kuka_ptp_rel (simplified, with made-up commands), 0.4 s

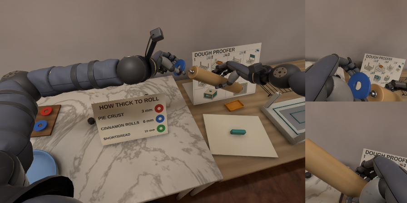R joints 97 39 -115 84 -46 14 174, 650 -80 240, -1 54 -84, 88 41 25, 41, tips 14 18 124, 20 74 125, 4 74 125, -12 75 122, -28 73 110. L joints 67 48 -70 125 24 -65 138, 573 76 328, 44 -75 -50, -84 -54 7, 55, tips 15 -11 125, 24 -81 125, 6 -82 125, -10 -41 60, -22 -40 54. Torso joints 812. Base. Camera 124 24 659, 61 20 -77, 31 -95 0

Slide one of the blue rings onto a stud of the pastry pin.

R: PTP_REL {A1 -0.04, A2 0.01, A3 0.05, A4 -0.04, A5 0.02, A6 0.04, A7 -0.05}
R: GRIP(26.6)
L: PTP_REL {A1 -0.25, A2 -1.18, A3 -0.16, A4 0.14, A5 -1.48, A6 -1.46, A7 0.69}
L: GRIP(40.7)
